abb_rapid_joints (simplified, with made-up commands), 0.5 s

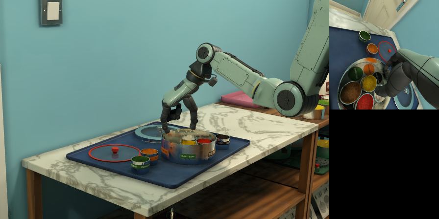R joints 3 13 97 18 -87 -53, 604 39 103, 1 -20 -98, 64 75 -15, 44, tips 19 13 148, 19 99 150, 8 52 88, -14 49 77. Torso joints 762. Base. Camera -486 1218 566, 68 -69 -24, -71 -71 3
MoveAbsJ [2.6,12.6,97.3,18.2,-86.8,-52.6], v10, fine, tool0;
g_MoveTo 43.5;
Set_thumb [19.3,13.1,148.4];
Set_index [19.3,99.2,150.0];
Set_middle [7.9,52.2,87.7];
Set_ring [-14.0,49.2,77.2];
Set_torso [761.7];
Set_base [0.0,0.0,0.0];

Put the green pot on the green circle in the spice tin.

MoveAbsJ [-7.4,13.9,94.7,19.7,-85.8,-23.6], v300, fine, tool0;
g_MoveTo 43.7;
Set_thumb [19.2,12.8,148.4];
Set_index [19.3,99.4,150.0];
Set_middle [7.9,52.7,89.1];
Set_ring [-13.0,48.8,79.7];
Set_base [0.1,0.0,0.0];
